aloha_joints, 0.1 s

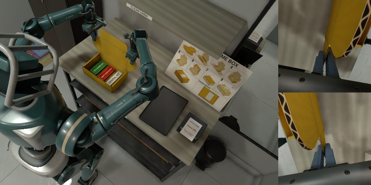R joints 107 27 -108 70 -68 83 -45, 565 -152 181, 0 10 -99, 100 -9 -1, 6. L joints 90 18 -76 56 -92 99 -59, 595 129 178, -2 -10 -99, -99 11 1, 7. Torso joints 394. Base. Camera -111 -486 1095, 49 19 -85, 50 -86 9
[1.577, 0.322, -1.327, 0.971, -1.612, 1.731, -1.032, 0.07, 1.875, 0.469, -1.877, 1.219, -1.178, 1.450, -0.786, 0.06, 0.394, 0.000, 0.000, 0.000]

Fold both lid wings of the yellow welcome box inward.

[1.577, 0.322, -1.327, 0.970, -1.612, 1.731, -1.032, 0.00, 1.875, 0.470, -1.877, 1.219, -1.179, 1.449, -0.786, 0.00, 0.394, 0.000, 0.000, 0.000]
